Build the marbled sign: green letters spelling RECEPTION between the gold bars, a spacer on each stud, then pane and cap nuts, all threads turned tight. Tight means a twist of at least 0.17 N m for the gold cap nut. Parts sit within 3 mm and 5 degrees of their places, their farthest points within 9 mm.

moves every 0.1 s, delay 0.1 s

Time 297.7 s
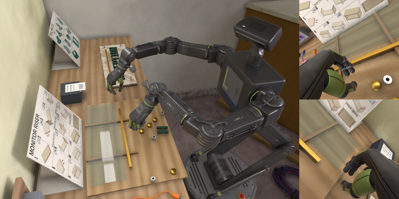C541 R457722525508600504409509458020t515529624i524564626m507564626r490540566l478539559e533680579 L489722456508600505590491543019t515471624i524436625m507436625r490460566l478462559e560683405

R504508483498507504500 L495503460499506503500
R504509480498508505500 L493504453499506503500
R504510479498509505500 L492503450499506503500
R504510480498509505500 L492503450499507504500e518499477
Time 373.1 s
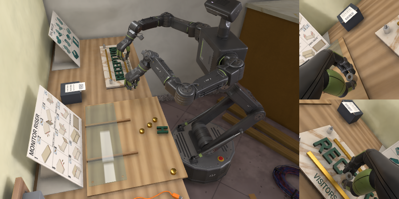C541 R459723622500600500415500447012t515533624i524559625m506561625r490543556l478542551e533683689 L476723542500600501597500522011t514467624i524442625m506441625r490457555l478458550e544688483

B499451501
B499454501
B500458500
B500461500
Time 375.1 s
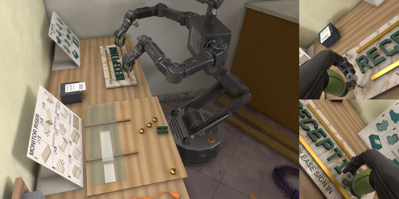C541 R450723666501600500417500445012t515533624i524559625m506561625r490543556l478542551e527683730 L471723578500600501598500522011t515467624i524441625m506441625r490457555l478458550e537688520

R498500541500494500500 L512496491500501500500
R498500543500494501500 L508497494
R498502540500494501500 L505498497
R498503534500495500500
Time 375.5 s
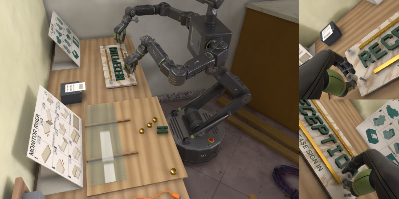C541 R449724684500600499422500437012t515533624i524559625m506561625r490543556l478542551e534684735 L474722576500600501598500521011t515467624i524441625m506441625r490457555l478458550e540688517

R499503522501496500500
R500502510501498500500
R501500504
hold
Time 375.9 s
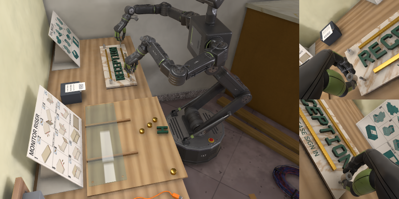C541 R449726690500600500424500434012t515533624i524559625m506561625r490543556l478542551e535684736 L474722576500600501598500521011t515467624i524441625m506441625r490457555l478458550e540688517

hold
R501499499
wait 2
R502498499 L501498499
R502496499 L502496499
hold
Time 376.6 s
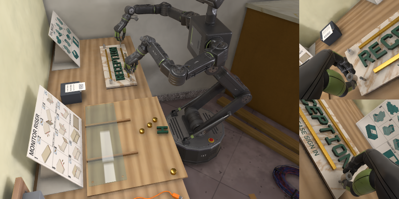C541 R449726690500600500424500435012t515533624i524559625m506561625r490543556l478542551e535684736 L474721576500600501598500521011t515467624i524441625m506441625r490457555l478458550e540688517

hold
hold
R500499500
R500500500
R499501501499500501500
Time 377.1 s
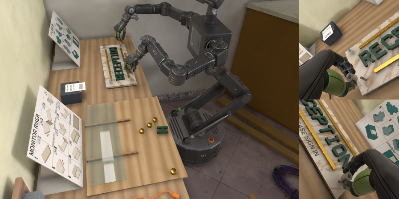C541 R449725691500600500424500435012t515533624i524559625m506561625r490543556l478542551e535684736 L474721576500600501598500521011t515467624i524441625m506441625r490457555l478458550e540688516

R497502502
R498501503
R499500501500500501500
hold
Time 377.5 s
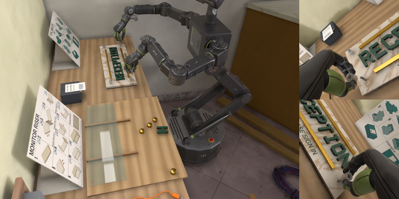C541 R447727692500600499424499435012t515533624i524559625m506561625r490543556l478542551e535685736 L474721576500600501598500521011t515467624i524441625m506441625r490457555l478458550e540688516

hold
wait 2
R501499499
R501500499
R501501500
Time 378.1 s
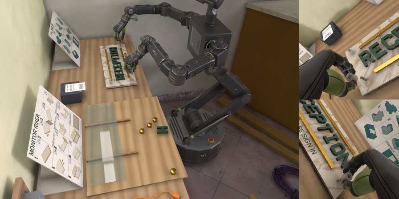C541 R447727692499600499424498435012t515533624i524559625m506561625r490543556l478542551e535685736 L474721576500600501598500521011t515467624i524441625m506441625r490457555l478458550e540688516

R501502500
R501503499
R501503499
R501502499
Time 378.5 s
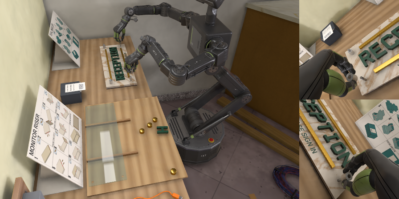C541 R447729692499600499424499435012t515533624i524559625m506561625r490543556l478542551e535685736 L474721576500600501598500521011t515467624i524441625m506441625r490457555l478458550e540688516

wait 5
R501498500
hold
hold
hold
R501500499
R501501499
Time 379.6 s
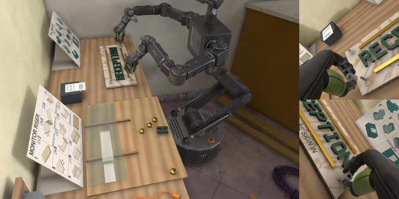C541 R447729692499600499424498435012t515533624i524559625m506561625r490543556l478542551e535686736 L474721576500600501598500521011t515467624i524441625m506441625r490457555l478458550e540688516

R502504499
R502507500
R501508500
R501509499
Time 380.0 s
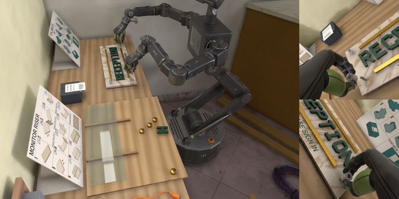C541 R447733692499600499424498435012t515533624i524559625m506561625r490543556l478542551e535686736 L474721576500600501598500521011t515467624i524441625m506441625r490457555l478458550e540688516

R501509499
R501507499
R501505499
hold
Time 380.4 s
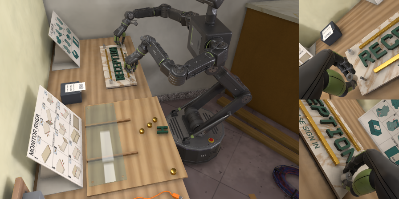C541 R447736692499600499424499435012t515533624i524559625m506561625r490543556l478542551e535688736 L474721576500600501598500521011t515467624i524441625m506441625r490457555l478458550e540688516

R501500500500500501500
Re499497500
hold
hold
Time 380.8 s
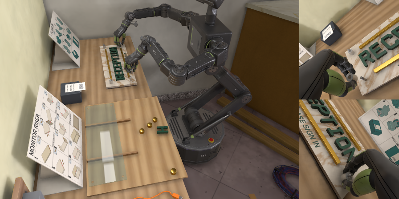C541 R447737692498600499424498435012t515533624i524559625m506561625r490543556l478542551e535687736 L474721576500600501598500521011t515467624i524441625m506441625r490457555l478458550e540688516

Rt501512496i498492498m500493497
Rt500504499i499497499m500498499
R502498499t500499500i500501500m500501500
Rt500497500i500504500m500503500
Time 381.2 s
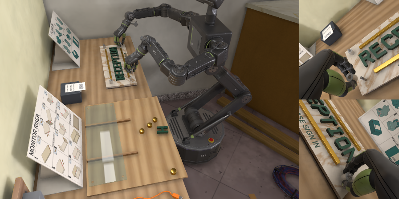C541 R447737692498600499424498435014t514532624i524560626m506562625r490543556l478542551e535687736 L474721576500600501598500521011t515467624i524441625m506441625r490457555l478458550e540688516

Rt500496500i500505500m500505500 Lt502482494i497510497m500506498
Rt501493500i500509500m500508500r500498504l500500503
Rt501495500i500506500m500505500r500499503l500499503
Rr500498506l501498506
